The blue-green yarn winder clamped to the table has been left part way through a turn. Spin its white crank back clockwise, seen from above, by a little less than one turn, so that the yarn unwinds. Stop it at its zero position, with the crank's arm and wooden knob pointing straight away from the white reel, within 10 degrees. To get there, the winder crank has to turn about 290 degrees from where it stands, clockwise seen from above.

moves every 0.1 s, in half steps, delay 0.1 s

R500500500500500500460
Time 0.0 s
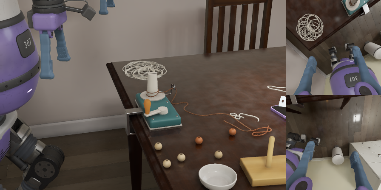C524 R450576456500600500487500401100e375538433 L469570582500600500488500401100e454526660

R508506505500498498460
R519516511500498498460
R534528522500494494500
R552542532501490490500
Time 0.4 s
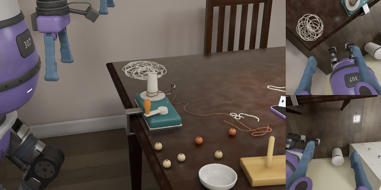C524 R454579459502600500490500401084e378537433 L468570582500600500488500401100e454526660

R565552541501488488460
R575560545499488488460
R579564548499486486460
R579564548501486486481
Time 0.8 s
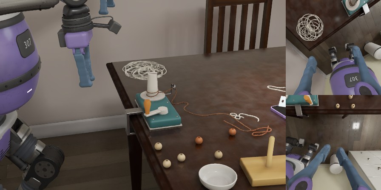C524 R472593470512599501501501400000e390538437 L469570582500600500488500401100e454526660

R579562550501486486500e562504526
R581562550501488486500
R581562550501488486500
R579562548501490488500
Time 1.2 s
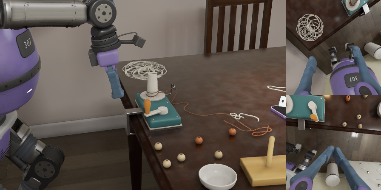C524 R487605479519598503509501400000e405540444 L468570582500600500488500401100e454526660

R573558545501492490500
R565550541499494492500
R553540538
R540532535
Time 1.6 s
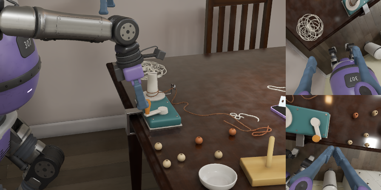C524 R501617489523597503514500401000e418545453 L469570582500600500488500401100e454526660

R518520531
R496510530
R482502531
R478500534e502488502
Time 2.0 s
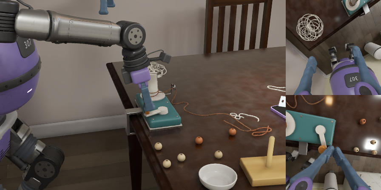C524 R501620496524597503513500401000e421546456 L468570582500600500488500401100e454526660

R479500545
R482502559
R489502567
R501502570
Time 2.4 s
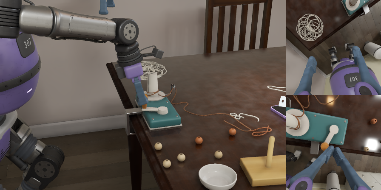C524 R498620508524597503513500401000e423544459 L468570582500600500488500401100e454526660

R519502568
R534502561
R547500549
R559500538
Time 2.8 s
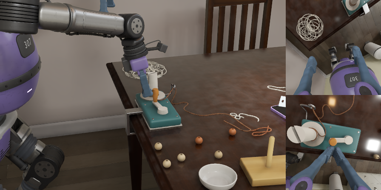C524 R504620521524597503513500401000e432546470 L468570582500600500488500401100e454526660

R567498521
R570500505
R569498487
R562500470
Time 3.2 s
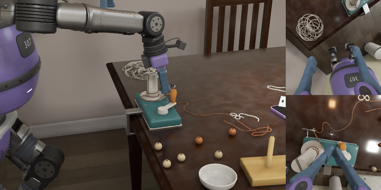C524 R519620522523597503514500401000e438550482 L468570582500600500488500401100e454526660

R553498454
R542498441
R525498434
R509498430
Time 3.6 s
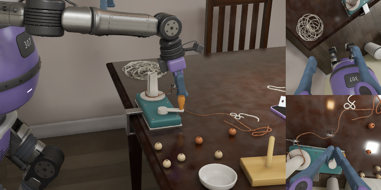C524 R528620511524597503514500401000e440553486 L469570582500600500488500401100e454526660

R495500435
R482500445
R475500456
R474500468
